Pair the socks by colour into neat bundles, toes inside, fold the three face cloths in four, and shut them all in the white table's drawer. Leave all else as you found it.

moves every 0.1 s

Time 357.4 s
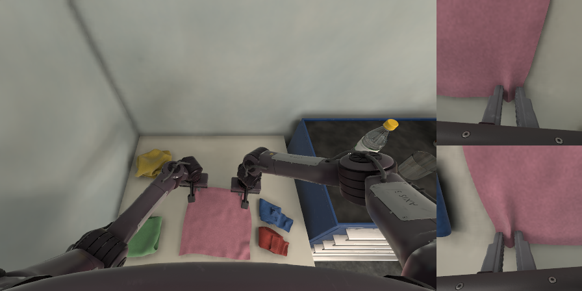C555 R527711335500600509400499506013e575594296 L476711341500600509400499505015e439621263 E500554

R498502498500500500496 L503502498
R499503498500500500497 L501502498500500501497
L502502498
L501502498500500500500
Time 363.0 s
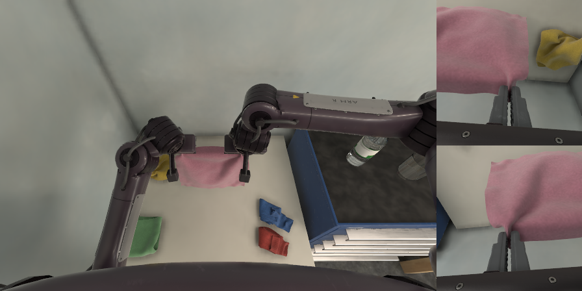C555 R519639343500590544400500500004e590562303 L471638343500590544400500500004e443626244 E500554

hold
hold
hold
hold
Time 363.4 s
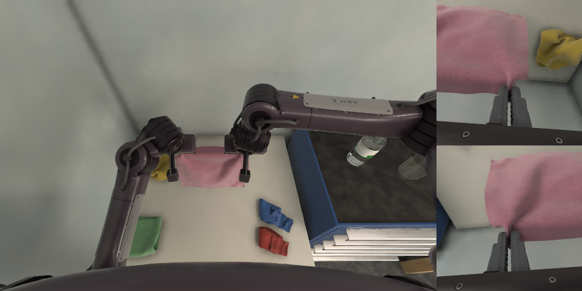C555 R519639343500590544400500500004e590562303 L471638343500590544400500500004e443626244 E500554

hold
hold
hold
hold
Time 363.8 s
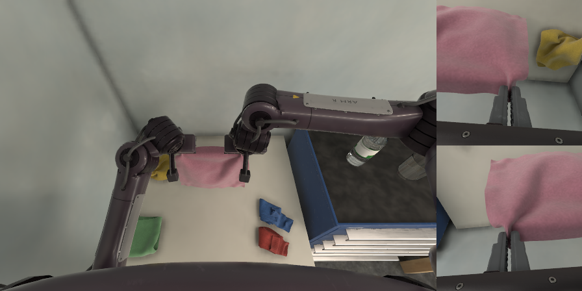C555 R519639343500590544400500500004e590562303 L471638343500590544400500500004e443626244 E500554

hold
hold
hold
hold
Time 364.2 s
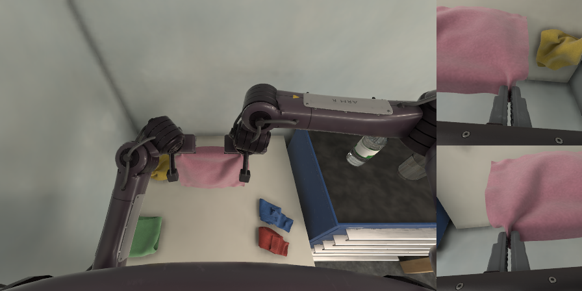C555 R519639343500590544400500500004e590562303 L471638343500590544400500500004e443626244 E500554

hold
R500511498499500500500 L499512498499500500500
R500523497498500500500 L499523497498500500500
R500525494497500500500 L499525495497500500500
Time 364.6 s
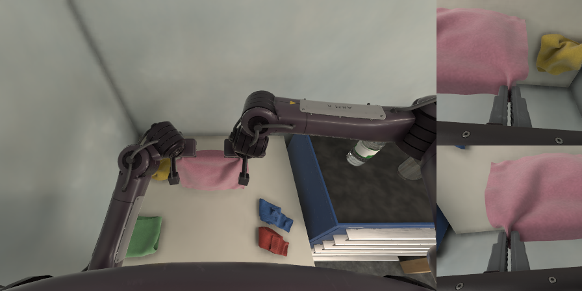C555 R519645342500591542400500500004e589564303 L471645343500591541400500500004e441626243 E500554

R500522491496500500500 L500522491496500500500
R500520484496500500500 L500520483496500500500
R500518477496500500500 L500518477496500500500
R500517475496500500500e499508498 L500517476495500500500
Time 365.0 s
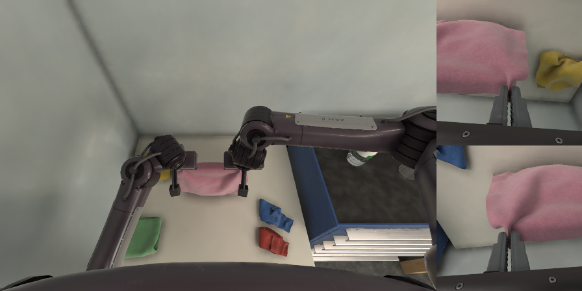C555 R519654335500593536400500500004e589569301 L471654335500593535400500500004e438626238 E500554

R500518477495500500500e499506499 L500518477495500500500
R499519480495500500500 L500519480495500500500
R500520481495500500500 L499520481495500500500
R500520481495499500500 L499521481495500500500
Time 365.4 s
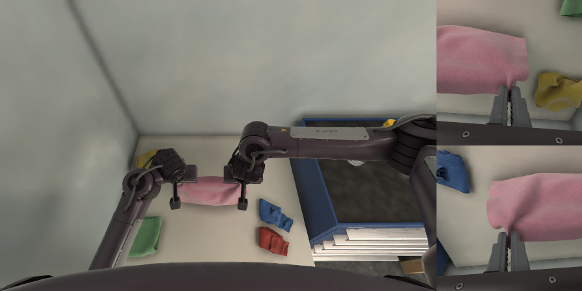C555 R519663327500596529400500500004e589573301 L471663327500596528400500500004e437626232 E500554

R500520481495500500500 L500520481495500500500
R500520480495500500500 L500520480495500500500
R500519480495500500500 L500519480495500500500
R499519480495500500500 L500519480495500500500
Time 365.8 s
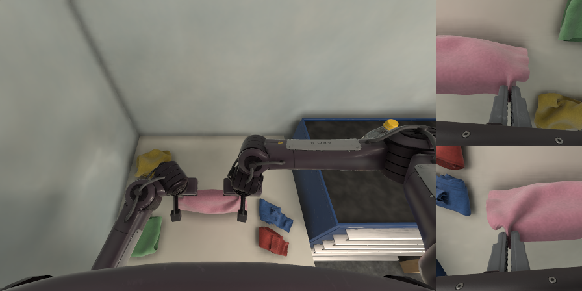C555 R519672318500598521400500500004e588578299 L471672319500598521400500500004e435626227 E500554

R499519480495500500500 L499519480495500500500
R500519480495500500500e498509497 L499520480495500500500
R500517481496500501500e499506497 L500518482496500500500
R500510488 L500510488
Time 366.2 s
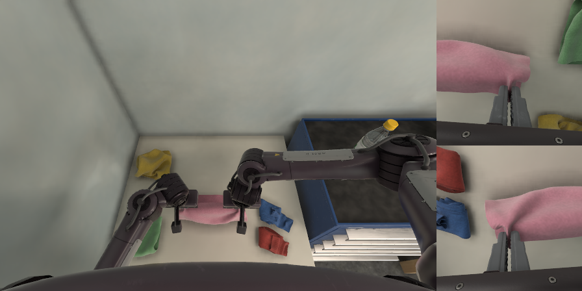C555 R519680311500599514400500500004e587582298 L471680311500599514400500500004e433625223 E500554

R501503496499500500500 L500503495
hold
hold
hold
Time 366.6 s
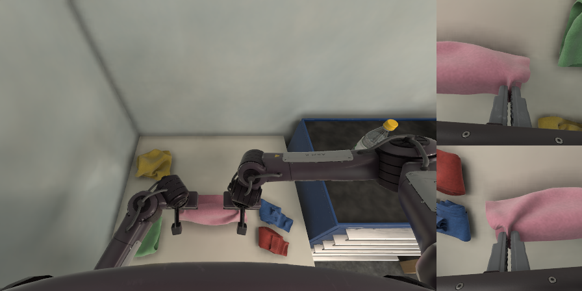C555 R519681310500599514400500501004e587583298 L471680310500599514400500500004e432624223 E500554

hold
hold
L500499500
hold
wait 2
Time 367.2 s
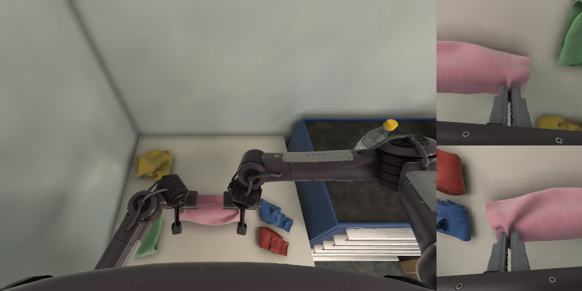C555 R519681310500599514400500500004e587583298 L471680311500599514400500500004e433625223 E500554

R500506491499500500500 L500506490498500500500
R500514483497500500500 L500513483497500500500
R500516485497499500500 L500516485497500500500
R499514492497499500500 L499515492497500500500
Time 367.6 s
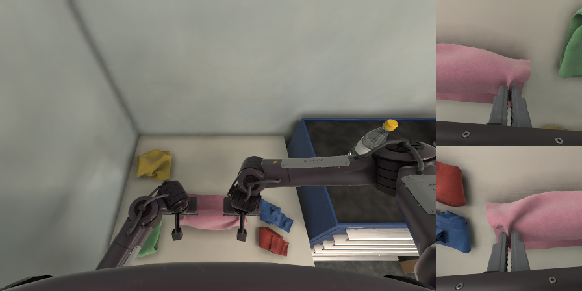C555 R519685306500599511400500500004e587585296 L471685306500599511400500500004e431624222 E500554

R499513502498500500500 L499514503
R500513511 L500512512
R501512517 L500512517e502504521
R501512519 L501512518e502504523
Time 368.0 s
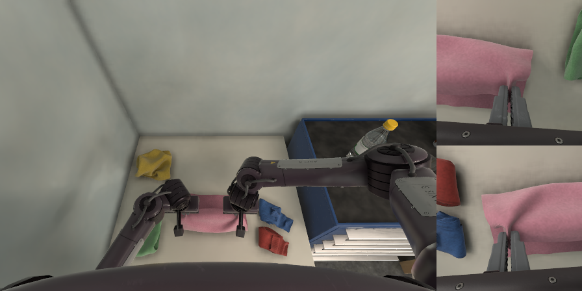C555 R519691310500600509400500500004e585587296 L471691310500600509400500500004e432625227 E500554

R500512518 L500512517e502502521
R500512515 L500512515e502501519
R500512513 L500512514e501500519
R500513513 L500513513e501500519
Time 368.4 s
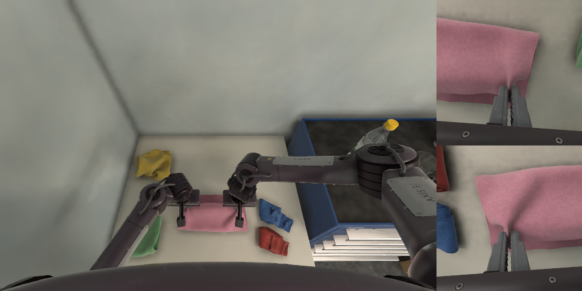C555 R519697317500600509400500500004e581589297 L471697318500600509400500500004e432625235 E500554

R500513514 L500513514e501499519
R500513513 L500512513
R500507508 L500507507
L500502501
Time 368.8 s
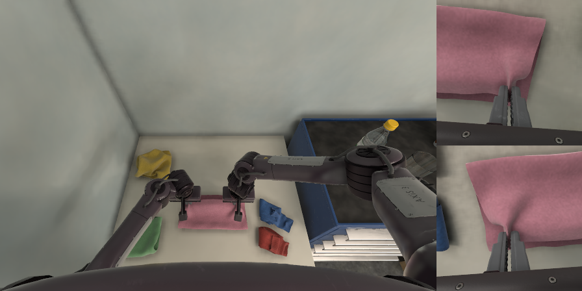C555 R519703323500600508400500500004e577591297 L471702323500600509400500500004e432625241 E500554

hold
R501499498
hold
hold
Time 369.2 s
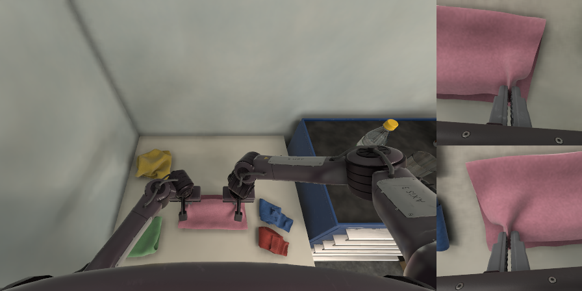C555 R519702323500600509400500500004e578591297 L471702323500600509400500500004e432625242 E500554

hold
hold
hold
hold
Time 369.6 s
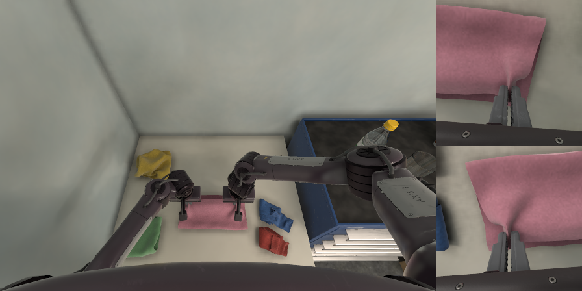C555 R519702323500600509400500500004e578591297 L471702323500600509400500500004e432625241 E500554

R500503503 L500503504
R501506507500501500500 L501507509500501500500
R501508509 L501508511
R501508509500501500500 L501507511500501500500
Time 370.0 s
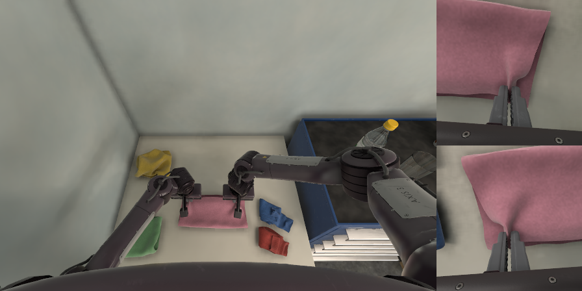C555 R519705326500600508400500501004e575592297 L471705327500600509400500501004e433625245 E500554

R501507509 L501507510
R501506509 L501507510499500500500
R501506509499500501500 L501507510
R501506508 L501506510499500500500
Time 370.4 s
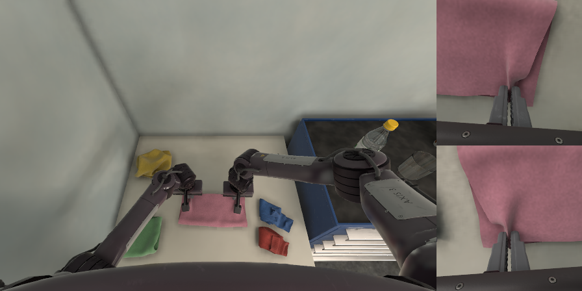C555 R519709331500600507400500502004e572593297 L472709332500600507400500501004e435624252 E500554

R501504505 L501503506
Re493498504
hold
hold
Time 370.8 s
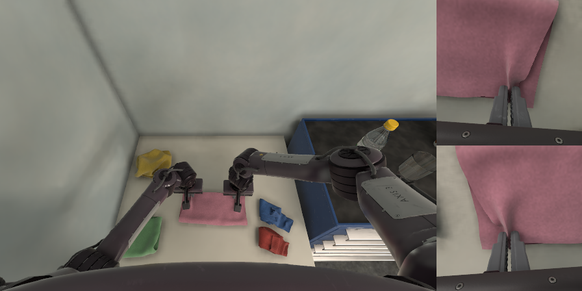C555 R519709331500600508400500502004e570592298 L472709333500600507400500501004e436624253 E500554

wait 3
R500500499
hold
hold
R500500499
R500501499 L500501499
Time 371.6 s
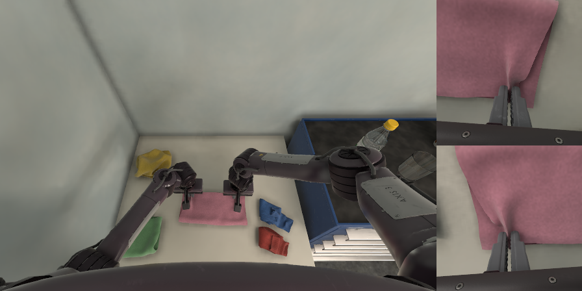C555 R519710332500600508400500502004e570592298 L472709333500600507400500501004e436624253 E500554

L499502499
L499500499
hold
hold
R501500499499500500510 L500500499500500500510
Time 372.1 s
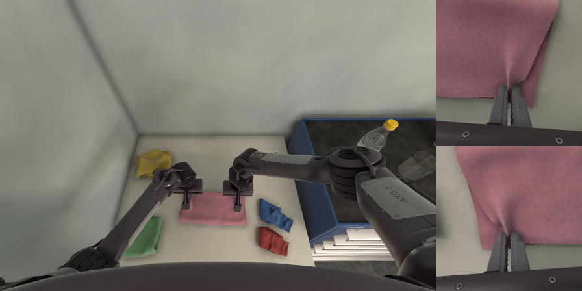C555 R519710332500600507400500502004e570593298 L472709333500600507400500501004e436624254 E500554

R501499499500500500507 L499500499500500500508
R502499499500500499511 L498500499500500500511
R503500499 L497499499
R503500499500500500508 L497499499500500500515
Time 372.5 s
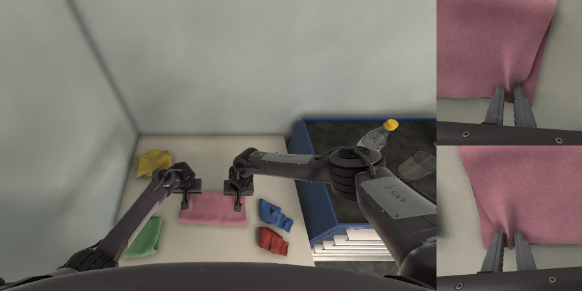C555 R520710332500600507400500502014e570592298 L471709333500600507400500501014e436624253 E500554

R503499499 L498500499
R502499499500500500504 L499500499500500500504
R502500499 L498499499
R502501499500500500504 L498499499500500500504
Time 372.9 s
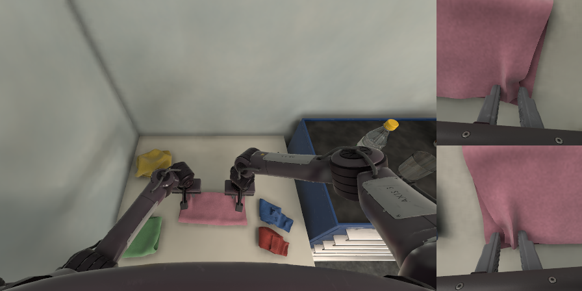C555 R521710332500600507400500502027e571592298 L470709333500600507400500501027e435624253 E500554

R503501499
R502501499500500500503 L498499500500500500504
R502500498 L497499500
R502500498500500500504 L498500499501500500503
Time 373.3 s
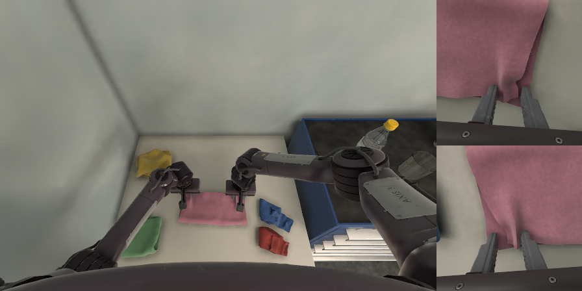C555 R522710331500600507400500502034e572592297 L469709333500600507400500501034e435624253 E500554

R503500499 L498500499
R503500499
L499499499
R502499499500500500497
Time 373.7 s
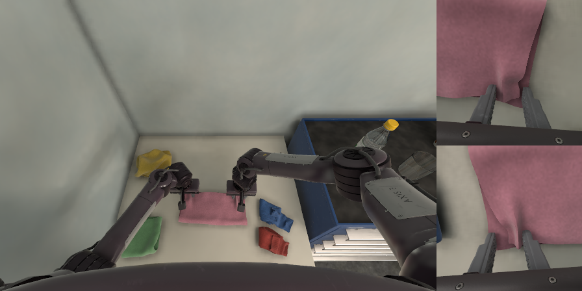C555 R522710331500600507400500502034e572592297 L468709333500600507400500501034e435624253 E500554

R501500499500500500509 L500500499
hold
R500500499501500499490
R501500499501500499505
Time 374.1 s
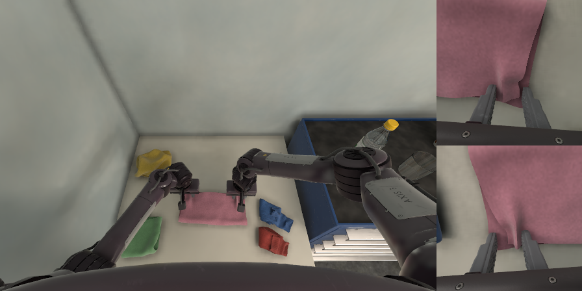C555 R522710331500600507400500502033e572592297 L468709333500600507400500501034e435624253 E500554

R501500499
hold
hold
R501500499500500500508
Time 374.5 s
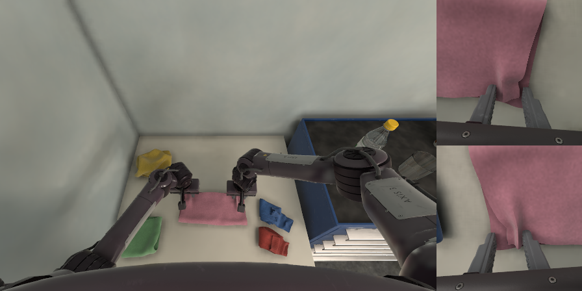C555 R523710331500600507400500502037e572592297 L468709333500600507400500501034e435624253 E500554

hold
hold
R497495499500500500490
R494491499500500500490
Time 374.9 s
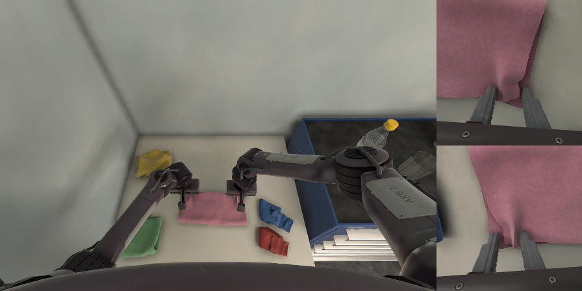C555 R522709331500600507400500502027e573592297 L468709333500600507400500501034e434624253 E500554

R492496500500500500490
R492503499500500500486
hold
hold
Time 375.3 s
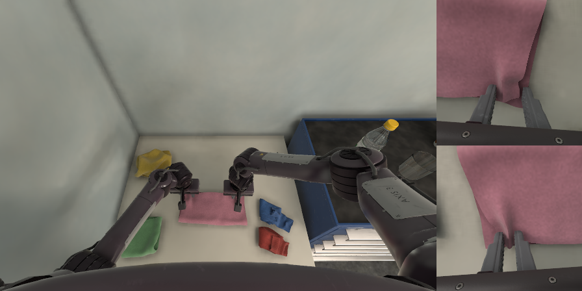C555 R520709331500600507400500502013e571593297 L469709333500600507400500501034e435624253 E500554

hold
R500500499
hold
R500501499
hold
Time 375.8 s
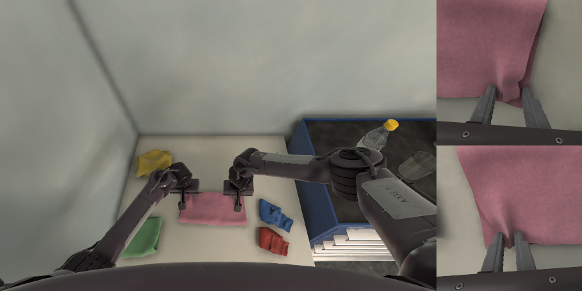C555 R520709331500600507400500502013e570593297 L468709333500600507400500501034e435624253 E500554

hold
R500500499
hold
R500501499500500500505
R501500499
R502500499500500500509
R503500499
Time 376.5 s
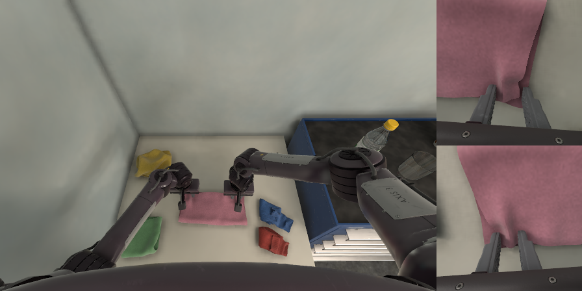C555 R520710331500600507400500502022e570593297 L468709333500600507400500501034e435624253 E500554

R503500499500500500504
R503500500
R503501499500500500505
R503500499
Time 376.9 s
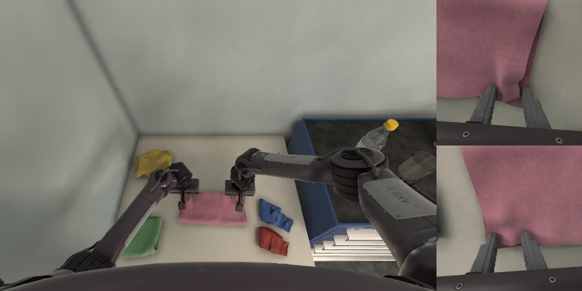C555 R521710331500600507400500502031e571593297 L468709333500600507400500501034e435624253 E500554

R503500499500500500504
R503501499
R503501499
hold
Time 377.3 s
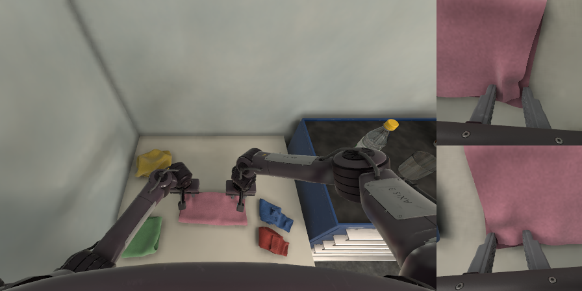C555 R522710332500600507400499502035e572593297 L469709333500600507400500501034e435624253 E500554

hold
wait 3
R502486498500500499497 L499487500
R501473497500500499508 L498474501500501501500
R497475495 L495471502
